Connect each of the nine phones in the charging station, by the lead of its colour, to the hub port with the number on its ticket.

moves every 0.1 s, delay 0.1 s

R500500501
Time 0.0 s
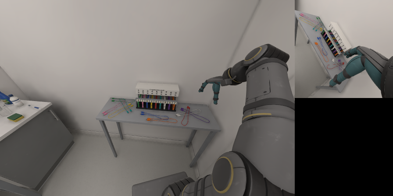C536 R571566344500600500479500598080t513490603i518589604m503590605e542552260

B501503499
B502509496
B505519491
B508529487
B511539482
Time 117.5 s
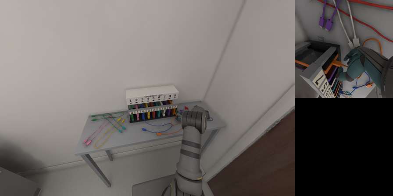C536 R559648394417500556500600499014t514520591i514558592m505537562e549580318

R510485487
R506474487500499499500
R501467487501497497500
R492468489503491491500
R484474491506485485500
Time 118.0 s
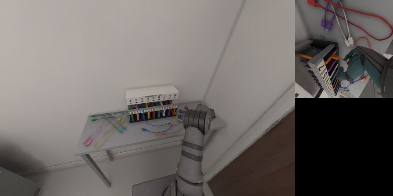C536 R561637388415503553504600501013t514521590i514557592m505537562e548573312

R475483493508479479500e477483489
R470490494509477475500
R466495494510475474500
R465498494510475473500
R464500494509475473500
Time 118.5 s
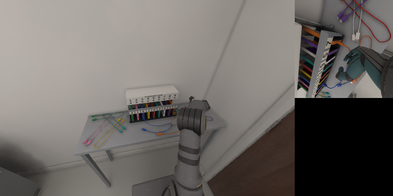C536 R548634384408530524535591521013t514521590i514557592m505537562e538566307

R462501495509476473500
R461503494508476473500
R460504494508476473500
R460505493508476472500
R459505493508477472500
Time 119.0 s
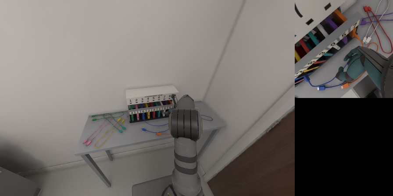C536 R531636380424565499556567549013t514521590i514557592m505537562e528560297

R458505492508477472500
R457506492508478472500
R457506490507478472500
R457506489507478472500
R457505487507478472500
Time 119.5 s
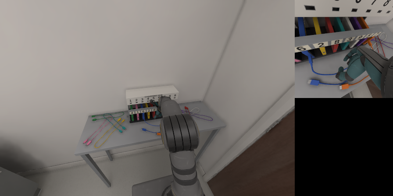C536 R514640376461591488557534575013t514521590i514557592m505537562e520557288

R456506485507479472500
R456506483507479472500
R459505483507480473500e470506482
R466503485506484477500
R476502488504488483500
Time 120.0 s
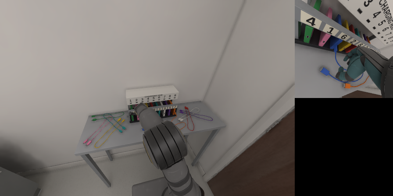C536 R497642369504600493539505592013t514521590i514557592m505537562e509558280

R487501493502494491500
hold
hold
R501500501500500500500
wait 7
R503507500
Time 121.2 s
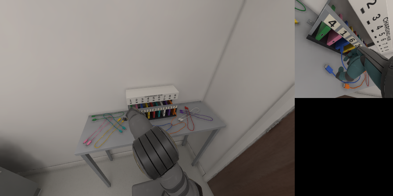C536 R494643367513599495534500594013t514521590i514557592m505537562e506559279

R504514499
R507523497
R507528496500501500500
R508531496
R507530497
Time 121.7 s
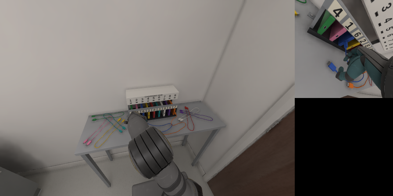C536 R496652366513599495535500594013t514521590i514557592m505537562e502562280

R505525498
R504520499499501500500
R502515500
R501511500
R500508500
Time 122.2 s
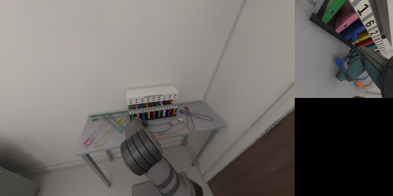C536 R497661365513599494535501593013t514521590i514557592m505537562e497565282

R500505500
hold
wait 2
R500502500500499500500t501505500i501496500
hold
hold
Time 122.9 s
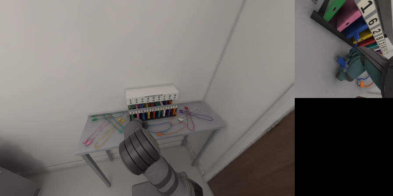C536 R497662365513599495535500594010t514523590i515556591m505537562e496566283

Ri500496501
Ri500496501
Rt500501500
R501501500t500500499i500499500
Rt500505498i501494498m500500498
Rt501509496i502491496m500500497
